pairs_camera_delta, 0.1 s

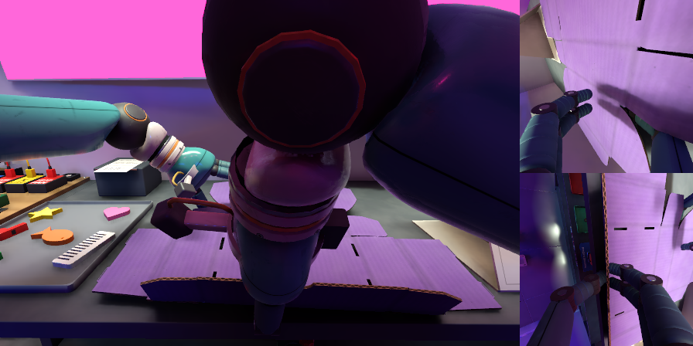R 5 117 261, -5 68 73, 2 -73 69, 0, tips 0 -6 144, 12 8 146, -12 8 146. L -34 59 485, 73 56 39, -67 67 31, 40, tips 0 30 146, 12 -28 146, -12 -28 147. Base. Head 0 17. Camera 245, 0 -96 -30

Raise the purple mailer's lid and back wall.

R: position x=-3 y=+6 z=+1 rotation rx=+1.0 ry=+0.7 rz=-2.4 grip=+1 thumb thumb_x=+0 thumb_y=+22 thumb_z=-15 index index_x=+0 index_y=-19 index_z=-9 middle middle_x=+0 middle_y=-19 middle_z=-9 | L: position x=+0 y=+1 z=+0 rotation rx=+0.0 ry=-0.1 rz=+0.0 grip=-1 thumb thumb_x=+0 thumb_y=-1 thumb_z=+0 index index_x=+0 index_y=+0 index_z=+1 middle middle_x=+0 middle_y=-1 middle_z=+0 | base forward=+0 left=+0 turn_left=+0.0
